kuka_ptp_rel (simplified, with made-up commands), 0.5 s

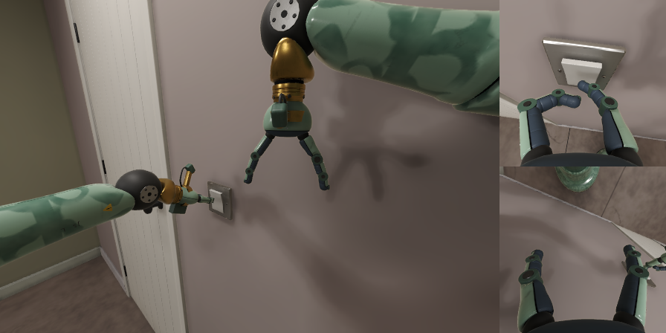R joints 75 11 -70 96 76 -108 -10, 356 39 1272, 0 0 -100, 0 100 0, 83, tips 0 -49 96, 0 49 97. L joints 18 42 -25 92 -136 28 -89, 501 224 1159, 85 -30 -44, -33 -94 0, 0, tips 0 0 97, 0 -7 72. Torso joints 671. Camera 121 25 1350, 94 24 -25, 25 -97 0

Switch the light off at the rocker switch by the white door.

L: PTP_REL {A1 1.93, A2 -0.16, A3 -0.78, A4 -1.28, A5 1.04, A6 0.41, A7 -0.63}
